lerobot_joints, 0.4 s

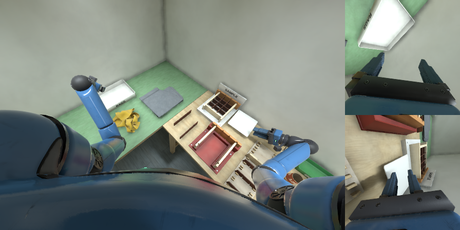R joints 53 26 66 57 -108 -8, 492 -467 98, 47 71 -53, 30 44 85, 30. L joints 40 22 114 0 -88 -48, 530 589 281, 57 48 -67, -5 83 55, 94. Torso joints 754. Base. Camera 97 13 797, 51 10 -85, 19 -98 0
{"right_j1.pos": 53.1, "right_j2.pos": 26.1, "right_j3.pos": 66.3, "right_j4.pos": 57.0, "right_j5.pos": -107.7, "right_j6.pos": -8.3, "right_grip.pos": 32, "left_j1.pos": 39.7, "left_j2.pos": 22.1, "left_j3.pos": 113.8, "left_j4.pos": -0.1, "left_j5.pos": -87.8, "left_j6.pos": -47.9, "left_grip.pos": 100, "t1.pos": 754.5, "forward.pos": 0.0, "left.pos": 0.0, "turn_left.pos": 0.0}

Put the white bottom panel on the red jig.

{"right_j1.pos": 53.1, "right_j2.pos": 26.0, "right_j3.pos": 67.8, "right_j4.pos": 57.4, "right_j5.pos": -108.4, "right_j6.pos": -7.1, "right_grip.pos": 32, "left_j1.pos": 39.7, "left_j2.pos": 22.8, "left_j3.pos": 114.3, "left_j4.pos": 0.0, "left_j5.pos": -89.0, "left_j6.pos": -47.9, "left_grip.pos": 100, "t1.pos": 727.7, "forward.pos": 0.0, "left.pos": 0.1, "turn_left.pos": 0.0}
